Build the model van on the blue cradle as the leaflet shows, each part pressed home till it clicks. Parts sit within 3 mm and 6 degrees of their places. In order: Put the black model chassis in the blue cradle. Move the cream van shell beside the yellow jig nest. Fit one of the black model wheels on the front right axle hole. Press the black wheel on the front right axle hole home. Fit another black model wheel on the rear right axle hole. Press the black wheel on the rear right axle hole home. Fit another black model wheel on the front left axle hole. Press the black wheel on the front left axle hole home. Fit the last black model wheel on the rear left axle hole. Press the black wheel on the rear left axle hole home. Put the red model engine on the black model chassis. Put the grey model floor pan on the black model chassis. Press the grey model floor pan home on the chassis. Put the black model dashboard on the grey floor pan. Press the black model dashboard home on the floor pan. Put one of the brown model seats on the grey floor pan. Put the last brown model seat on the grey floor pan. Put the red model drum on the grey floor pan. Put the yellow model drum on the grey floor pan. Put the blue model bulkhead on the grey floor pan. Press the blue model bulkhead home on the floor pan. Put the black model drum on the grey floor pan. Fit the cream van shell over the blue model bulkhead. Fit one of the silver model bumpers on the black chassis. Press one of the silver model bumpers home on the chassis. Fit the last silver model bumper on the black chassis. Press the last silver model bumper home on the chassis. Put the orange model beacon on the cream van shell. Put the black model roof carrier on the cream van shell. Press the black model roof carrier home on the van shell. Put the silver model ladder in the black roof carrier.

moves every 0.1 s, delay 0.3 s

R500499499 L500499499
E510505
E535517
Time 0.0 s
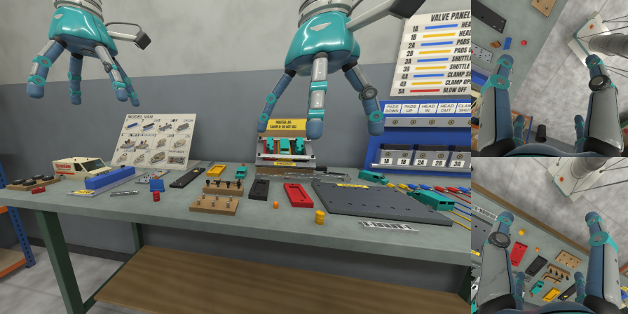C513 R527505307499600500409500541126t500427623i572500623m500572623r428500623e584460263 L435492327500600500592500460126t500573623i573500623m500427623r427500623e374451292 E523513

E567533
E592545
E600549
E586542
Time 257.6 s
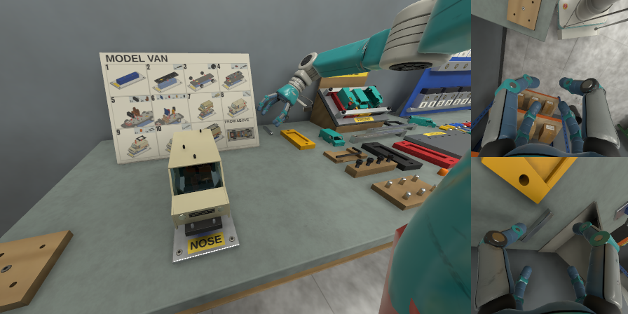C532 R533550397438577486425436483092t500448623i552500623m500553623r448500623e583493336 L400504235500600500598500481044t500529623i529500623m500472623r471500623e382434167 E459532

Rt500529492m500520494
Rt500534482m500519493
Rt500531481m500514494
Rt500523483m500512495
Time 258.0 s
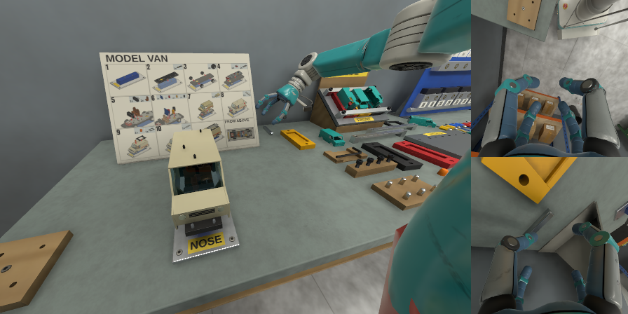C532 R533550397438577486425436483081t500476624i552500623m500571620r448500623e583493336 L400504235500600500598500481044t500529623i529500623m500472623r471500623e382434167 E459532

Rt500518485m500509496
Rt500516484m500508496
Rt500512487m500507495
Rm500507495
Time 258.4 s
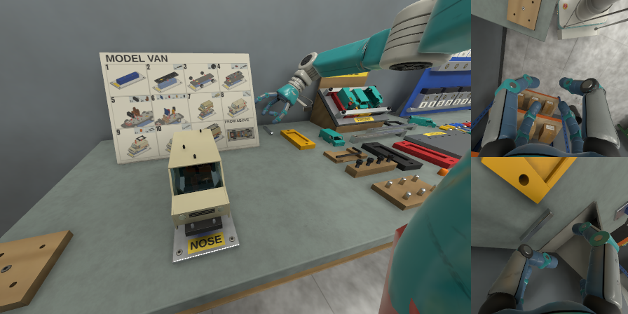C532 R533550397438577486425436483062t500512601i552500623m500587613r448500623e583493336 L400504235500600500598500481044t500529623i529500623m500472623r471500623e382434167 E459532

Rm500506496
Rm500505496
Rm500503498
Rt500499497
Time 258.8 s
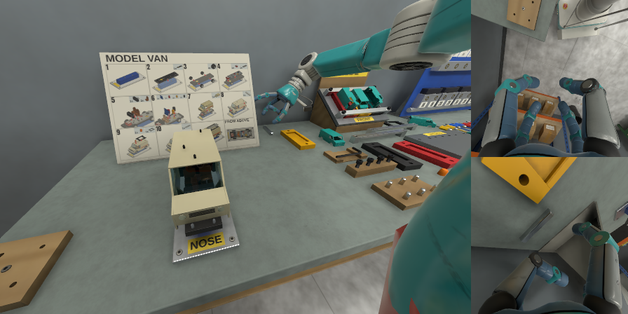C532 R533550397438577486425436483058t500523588i552500623m500595609r448500623e583493336 L400504235500600500598500481044t500529623i529500623m500472623r471500623e382434167 E459532

Rm500501499
hold
Rt500500499
hold
R501500499
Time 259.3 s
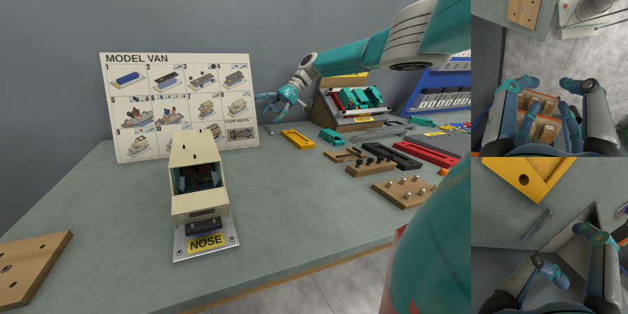C532 R533550397438577486425436483061t500523585i552500623m500598607r448500623e583493336 L400504235500600500598500481044t500529623i529500623m500472623r471500623e382434167 E459532

R503505499500501501500
R505512499
R504517499500501500500
R501519500
R500517500t500500501
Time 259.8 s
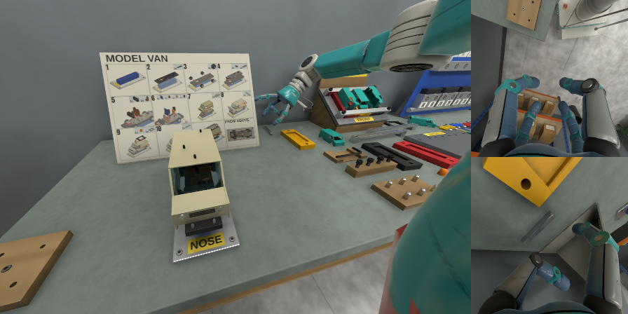C532 R535553397437576487425436484061t500523585i552500623m500597607r448500623e583495336 L400504235500600500598500481044t500529623i529500623m500472623r471500623e382434167 E459532

R500513499t500500502
R500509499t500500502
R501505500t500500502
hold
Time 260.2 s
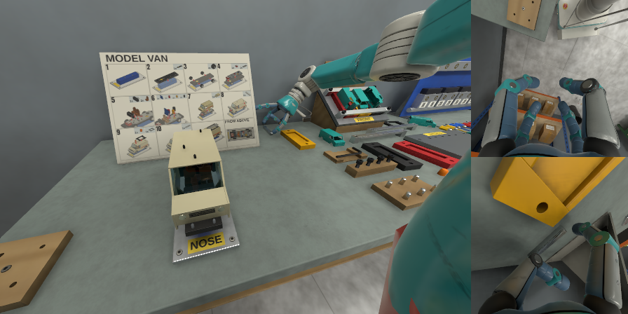C532 R535560397437577487425436485061t500523586i552500623m500597607r448500623e579498336 L400504235500600500598500481044t500529623i529500623m500472623r471500623e382434167 E459532

R500500499
hold
hold
Ri502500500r509500500
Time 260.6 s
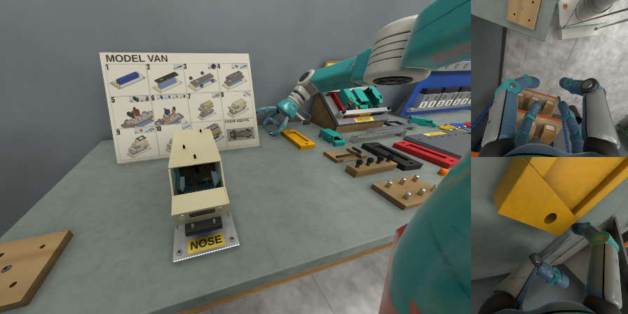C532 R535562397437577487425436485061t500523588i551500623m500597607r448500623e577499336 L400504235500600500598500481044t500529623i529500623m500472623r471500623e382434167 E459532

Rr516500501
Rr508500504
Ri495500500r516500499
Ri483500500r504500499
R500500499t500500497i492500504r499500498
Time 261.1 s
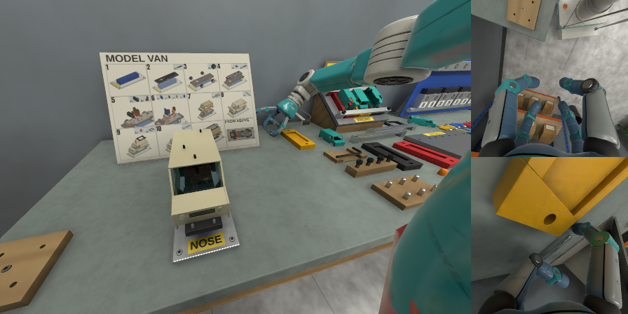C532 R535562397437577487425436485061t500523588i552500623m500597607r458500625e577499336 L400504235500600500598500481044t500529623i529500623m500472623r471500623e382434167 E459532

Ri481500499r514500499
Ri480500498r513500501
hold
hold
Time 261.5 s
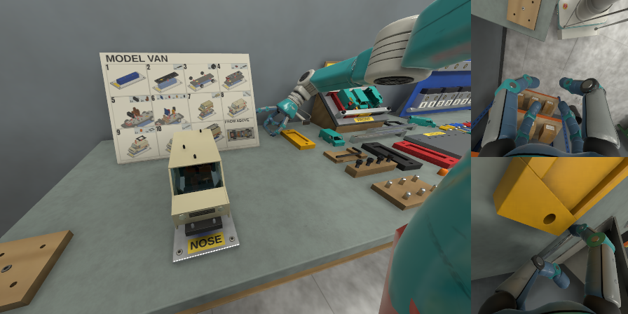C532 R535562397437577487425436485060t500524586i547500625m500597607r459500624e577499336 L400504235500600500598500481044t500529623i529500623m500472623r471500623e382434167 E459532

Ri483500498r515500499
hold
R500498500r515500498
R500487499
R500472499
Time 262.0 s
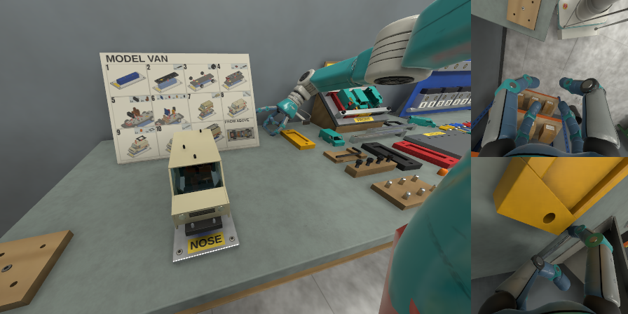C532 R535562398437577487425436484060t500524585i545500625m500597607r459500627e578499336 L400504235500600500598500481044t500529623i529500623m500472623r471500623e382434167 E459532

R501458498e522477500
R501449496
R500441493
R500438488
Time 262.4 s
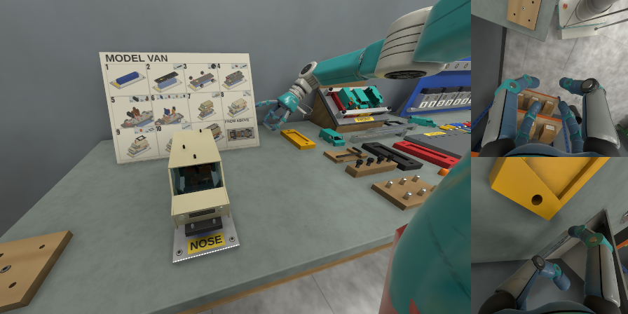C532 R535552397437577487425436484060t500524585i545500625m500597607r459500627e584494335 L400504235500600500598500481044t500529623i529500623m500472623r471500623e382434167 E459532

R499440479
R498448469e533465484
R498467460e533465480
R497486456e530470478
